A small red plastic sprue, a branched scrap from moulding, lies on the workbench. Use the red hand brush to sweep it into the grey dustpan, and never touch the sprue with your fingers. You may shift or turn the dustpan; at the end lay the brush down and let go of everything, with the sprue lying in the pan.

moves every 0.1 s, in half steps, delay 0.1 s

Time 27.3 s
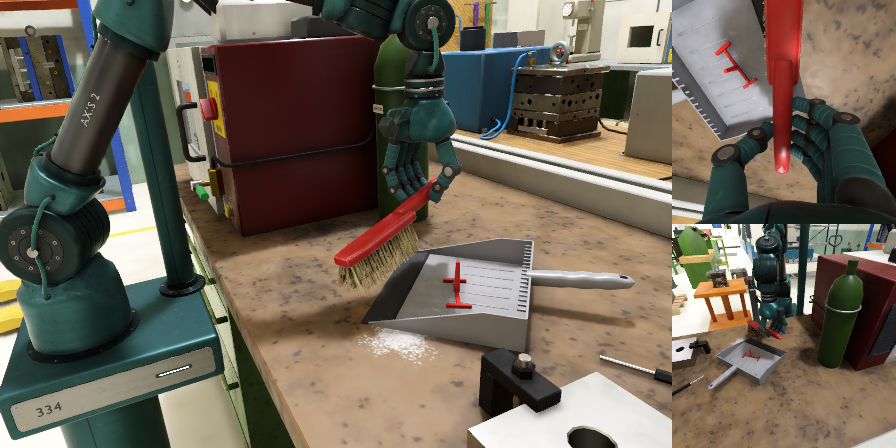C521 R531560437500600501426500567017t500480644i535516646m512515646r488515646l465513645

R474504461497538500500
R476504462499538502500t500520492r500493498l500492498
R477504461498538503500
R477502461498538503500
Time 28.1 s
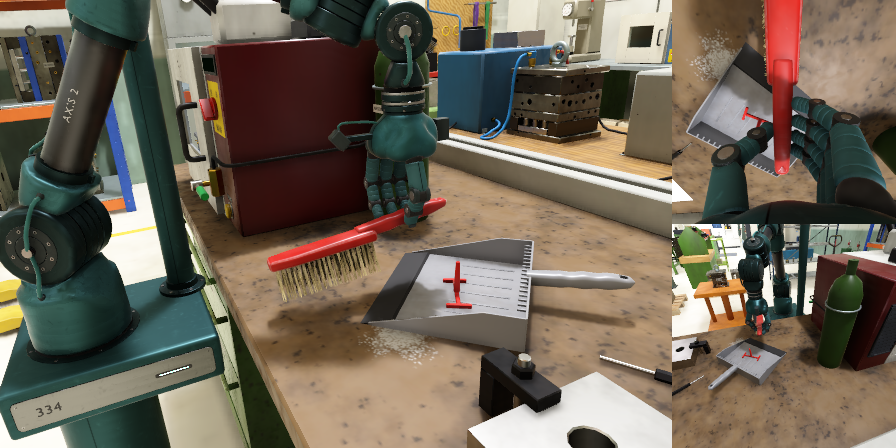C521 R520563420500600500473500596017t500480644i535516646m512515646r488514646l465513646

R475504459499538502500
R476502462499538502500
R476502462500538503500
R476504462500538503500
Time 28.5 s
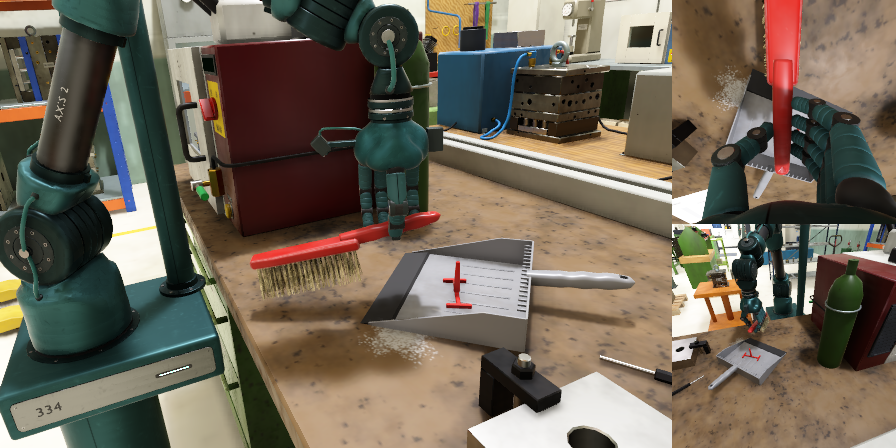C521 R515564412500600499500501600017t500480644i535516646m512515646r488514646l465513646

R475506459499538502500
R476504462499538502500
R476502462500538503500
R476504462500536503500
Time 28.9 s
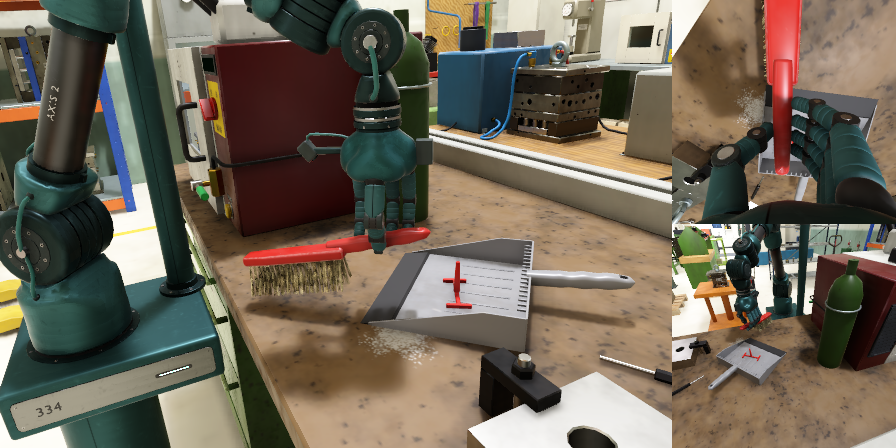C521 R510565404500600499528501596017t500480644i535516646m512515646r488514646l465513646

R477504461500536500500
R477504461500538500500
R476504462500538503500
R476504462500538503500
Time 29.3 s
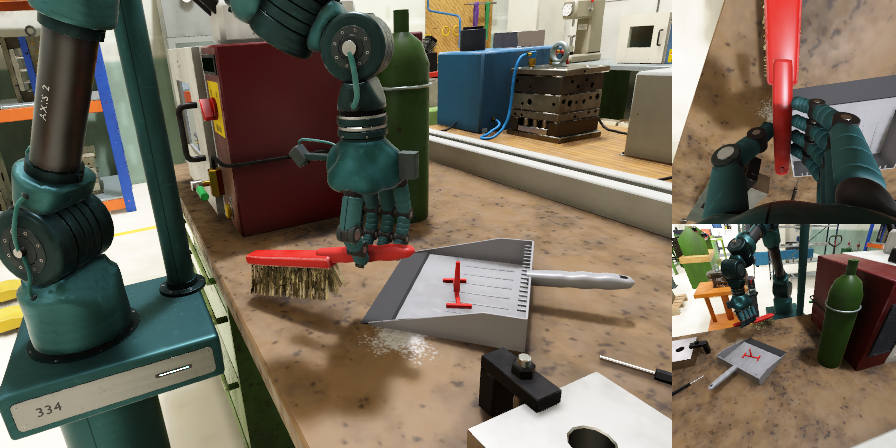C521 R505566396500600500553500585017t500480644i535516646m512515646r488514646l465513646

R476504462502538501500
R476504462502538501500
R477502461502538501500
R476504462499538502500
